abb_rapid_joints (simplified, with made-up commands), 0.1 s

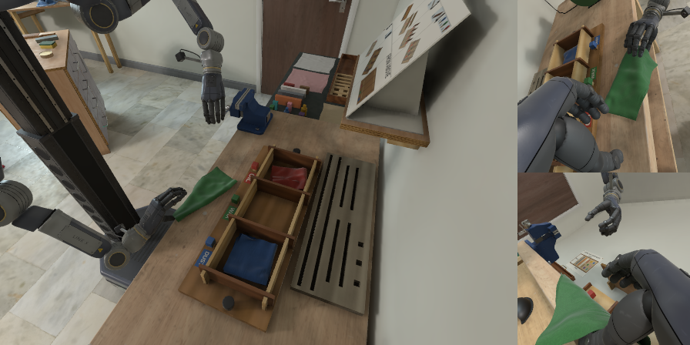R joints 53 23 -88 36 -26 81 20, 429 -54 5, 49 78 -39, -7 49 87, 81, tips 16 0 125, 21 95 125, 4 95 125, -13 96 121, -28 97 106. L joints 65 100 -116 101 -49 36 122, 434 213 195, 0 0 -100, -39 92 0, 50, tips 15 -14 124, 21 -79 125, 4 -80 125, -12 -80 122, -27 -82 109. Torso joints 739. Base. Camera 851 -439 720, -23 64 -74, 94 35 1
T_ROB_R: MoveAbsJ [52.6,23.1,-87.6,35.9,-25.5,81.0,19.7], v10, fine, tool0;
T_ROB_R: g_MoveTo 80.7;
T_ROB_R: Set_thumb [16.0,-0.3,124.6];
T_ROB_R: Set_index [20.9,95.4,125.4];
T_ROB_R: Set_middle [4.1,95.4,125.4];
T_ROB_R: Set_ring [-12.5,95.6,121.5];
T_ROB_R: Set_little [-27.7,96.5,106.4];
T_ROB_L: MoveAbsJ [64.8,100.3,-115.9,101.3,-49.4,36.1,122.4], v10, fine, tool0;
T_ROB_L: g_MoveTo 50.1;
T_ROB_L: Set_thumb [14.9,-14.4,124.3];
T_ROB_L: Set_index [20.7,-79.3,125.3];
T_ROB_L: Set_middle [4.0,-79.6,125.2];
T_ROB_L: Set_ring [-12.5,-80.3,121.9];
T_ROB_L: Set_little [-27.1,-81.7,108.7];
Set_torso [738.8];
Set_base [0.0,0.0,0.0];

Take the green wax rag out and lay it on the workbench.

T_ROB_R: MoveAbsJ [53.1,23.2,-87.9,36.4,-25.7,80.8,20.0], v20, fine, tool0;
T_ROB_R: g_MoveTo 78.1;
T_ROB_R: Set_thumb [13.0,1.7,124.6];
T_ROB_R: Set_index [20.9,95.0,125.8];
T_ROB_R: Set_middle [4.1,96.1,125.3];
T_ROB_R: Set_ring [-12.6,93.6,121.5];
T_ROB_R: Set_little [-27.7,94.5,107.3];
T_ROB_L: g_MoveTo 50.2;
T_ROB_L: Set_thumb [14.9,-13.8,124.3];
T_ROB_L: Set_index [20.8,-79.1,125.3];
T_ROB_L: Set_middle [4.0,-80.2,125.2];
T_ROB_L: Set_ring [-12.5,-80.9,121.9];
T_ROB_L: Set_little [-27.1,-82.1,108.7];
Set_base [0.1,0.1,0.0];
